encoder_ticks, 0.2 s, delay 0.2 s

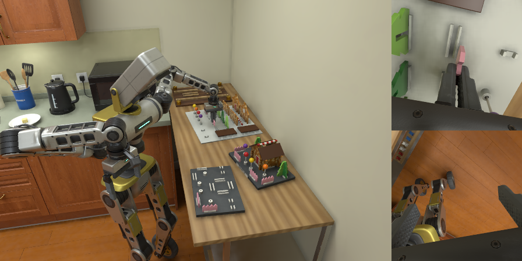R joints 8 121 17 122 -50 93 -144, 288 -319 302, 0 0 -100, 0 -100 0, 110. L joints 67 123 -92 101 -82 67 -70, 150 608 58, -1 0 -100, -73 -68 0, 5. Torso joints 470. Base. Camera 851 -803 914, -44 74 -51, 87 49 -3
2144,3426,2237,3441,1474,3104,407,110,2808,3446,997,3200,1120,2806,1247,5,470,0,0,2048

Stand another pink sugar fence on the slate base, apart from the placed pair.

2144,3425,2236,3443,1473,3103,408,110,2790,3417,1055,3393,1051,2819,1474,0,471,0,0,2048
